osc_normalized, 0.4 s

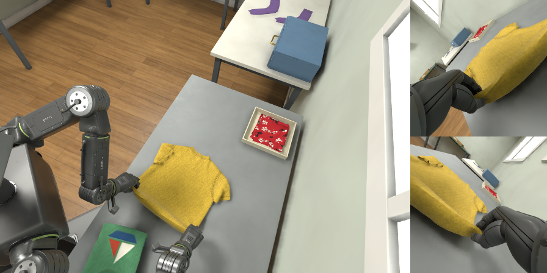R 466 -291 866, 16 8 -98, 88 44 18, 1, tips 15 35 103, 17 50 106, 4 46 105, -11 42 102, -23 44 92. L 347 -26 866, 9 3 -100, -95 -29 -10, 4, tips 12 -33 103, 17 -50 105, 4 -49 104, -11 -45 102, -23 -47 92. Base. Camera 353 -408 1797, 34 42 -84, 86 -50 10

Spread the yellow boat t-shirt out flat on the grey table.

[0.000, 0.001, -0.001, -0.003, 0.007, -0.002, 1.00, 0.000, 0.000, 0.000, 0.000, 0.000, 0.000, 0.000, 0.000, 0.000, 0.000, 0.000, 0.000, 0.000, 0.000, 0.000, 0.003, 0.000, -0.004, -0.006, 0.003, -0.004, 1.00, 0.000, 0.000, 0.000, 0.000, 0.000, 0.000, 0.000, 0.000, 0.000, 0.000, 0.000, 0.000, 0.000, 0.000, 0.000, 0.000, 0.000, 0.000]
